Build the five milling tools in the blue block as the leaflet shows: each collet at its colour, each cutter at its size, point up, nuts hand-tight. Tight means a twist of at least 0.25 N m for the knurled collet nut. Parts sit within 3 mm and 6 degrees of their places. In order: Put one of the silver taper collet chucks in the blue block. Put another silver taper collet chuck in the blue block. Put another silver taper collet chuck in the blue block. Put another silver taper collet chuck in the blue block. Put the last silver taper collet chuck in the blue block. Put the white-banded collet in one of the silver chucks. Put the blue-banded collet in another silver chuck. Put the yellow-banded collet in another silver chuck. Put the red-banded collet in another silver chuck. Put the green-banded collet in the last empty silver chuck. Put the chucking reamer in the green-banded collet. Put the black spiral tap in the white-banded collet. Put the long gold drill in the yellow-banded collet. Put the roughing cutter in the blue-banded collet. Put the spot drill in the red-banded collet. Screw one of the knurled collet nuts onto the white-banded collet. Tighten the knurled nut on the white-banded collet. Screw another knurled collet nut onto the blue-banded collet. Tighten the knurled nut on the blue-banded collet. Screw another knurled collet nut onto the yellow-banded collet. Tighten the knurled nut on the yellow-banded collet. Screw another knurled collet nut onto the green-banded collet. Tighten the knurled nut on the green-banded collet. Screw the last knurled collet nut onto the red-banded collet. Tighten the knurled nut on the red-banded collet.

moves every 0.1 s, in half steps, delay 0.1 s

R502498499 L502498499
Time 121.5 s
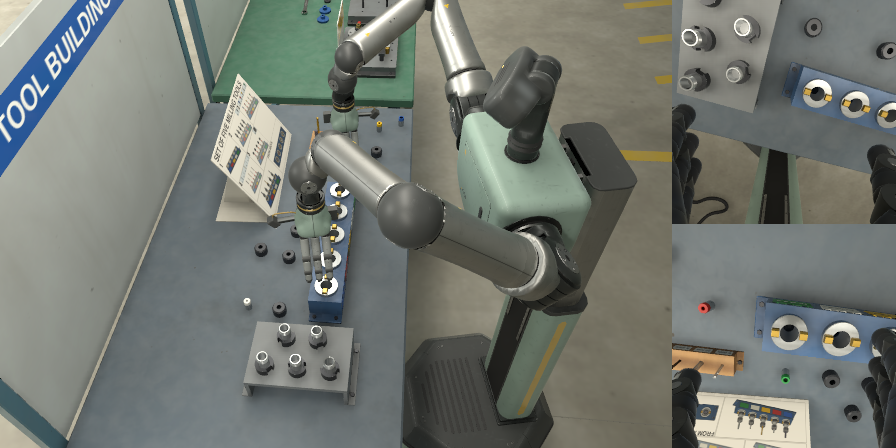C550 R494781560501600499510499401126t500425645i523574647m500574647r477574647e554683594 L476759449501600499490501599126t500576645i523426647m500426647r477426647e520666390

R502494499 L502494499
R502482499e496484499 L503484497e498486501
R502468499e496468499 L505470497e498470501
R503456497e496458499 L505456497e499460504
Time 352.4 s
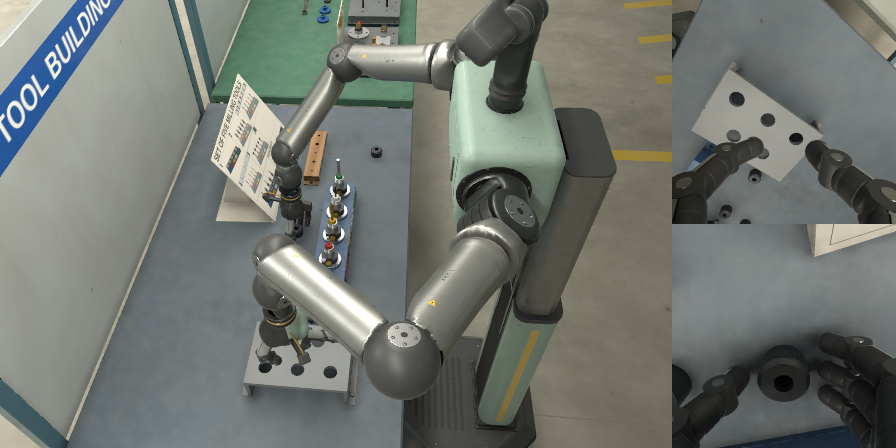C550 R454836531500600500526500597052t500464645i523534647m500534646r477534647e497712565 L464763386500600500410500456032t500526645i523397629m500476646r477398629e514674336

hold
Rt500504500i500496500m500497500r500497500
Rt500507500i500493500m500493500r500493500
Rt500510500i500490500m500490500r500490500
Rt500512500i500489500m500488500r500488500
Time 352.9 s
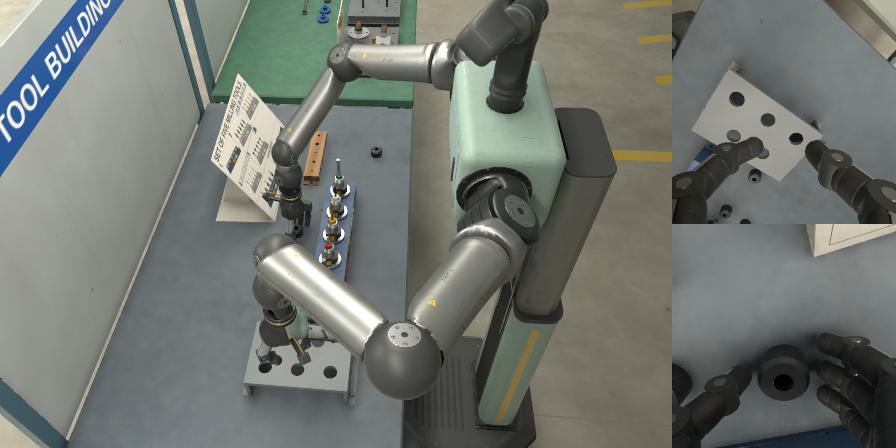C550 R454836531500600500526500597048t500466645i523531647m500532647r477532647e497712565 L464763386500600500410500456032t500526645i523397629m500476646r477398629e514674336

Rt500503500i500498500m500499500r500499500
Rt500507498i500497499m500497499r500498499
Rt500511496i500497498m500495498r500497498
Rt500512496i500495498m500493498r500495498
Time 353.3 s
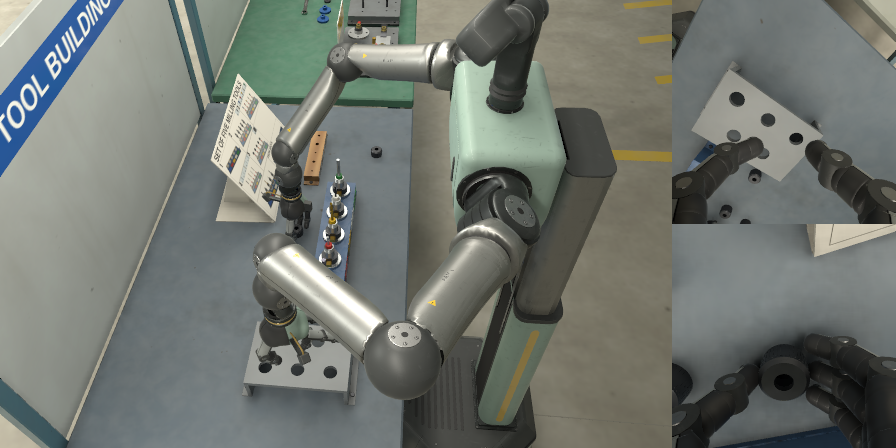C550 R454836531500600500526500597035t500473645i523524647m500526647r477525646e497712565 L464763386500600500410500456032t500526645i523397629m500476646r477398629e514674336

R502484500500498500500t500511497i500495499m500490498r500495499
R502458500500494500500
R506434501500484500500i500497500m500487497r500497500
R516418502500472500500m500485497
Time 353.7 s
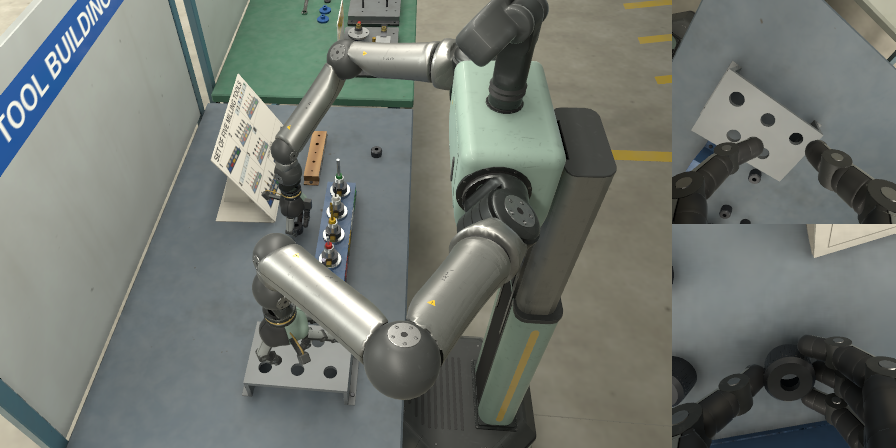C550 R454832531500600501524499597033t500478644i523519645m500528647r477519645e497709566 L464763386500600500410500456032t500526645i523397629m500476646r477398629e514674336

R524412504500466500500i500498500r500498500
R530418505500464500500
R534428506500462500500
R535436507498462500500t500510497i500498499m500484495r500499500
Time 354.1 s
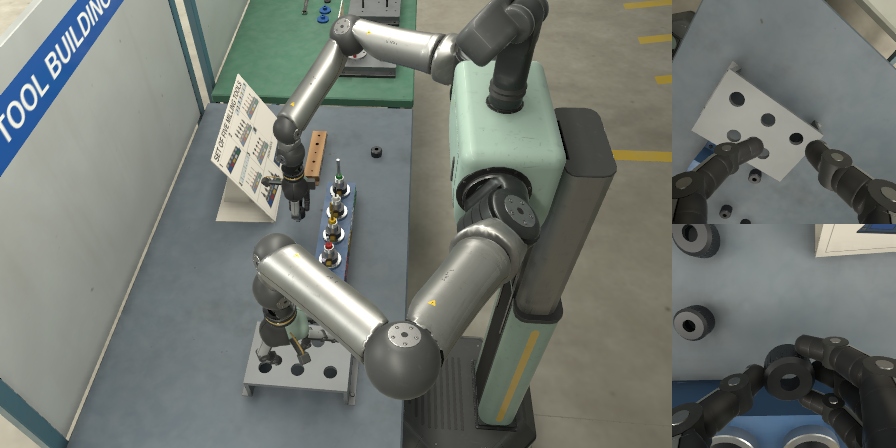C550 R458815532500600501501499600032t500478644i523517645m500528647r477517645e500696573 L464763386500600500410500456032t500526645i523397629m500476646r477398629e514674336

R537438507498462500500
R541442508500464500500
R548442507500464498500
R550442508500464498500
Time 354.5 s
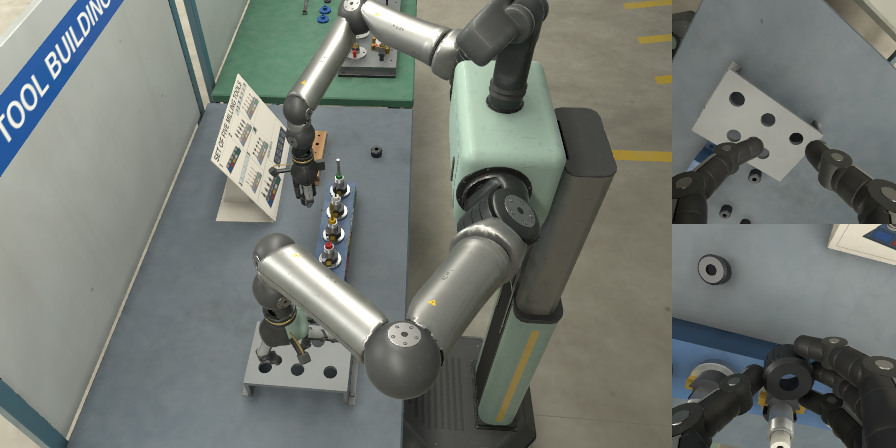C550 R466801534499600500473500596032t500477644i523516644m500527647r477516645e506686580 L464763386500600500410500456032t500526645i523397629m500476646r477398629e514674336

R555438509500462500500
R564436509500464500500e542456531
R561452511500470500500e539476528
R549486510500482498500e527508525
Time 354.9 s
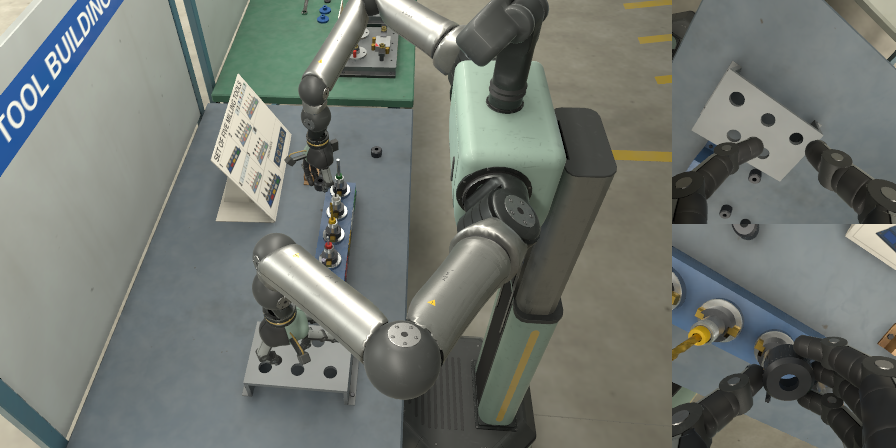C550 R478789535499600500448500585032t500477644i523516644m500527647r477516645e515678587 L464763386500600500410500456032t500526645i523397629m500476646r477398629e514674336

R531506508e511522513
R514506503
R504500499500500500500
R502498499
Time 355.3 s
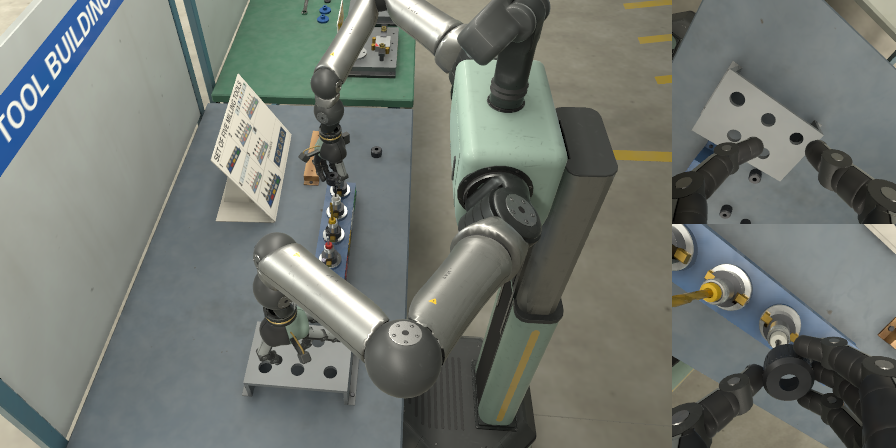C550 R485787537500600500441500581032t500477644i523516644m500527647r477516645e519679591 L464763386500600500410500456032t500526645i523397629m500476646r477398629e513674336

hold
hold
R508516494
R511536488
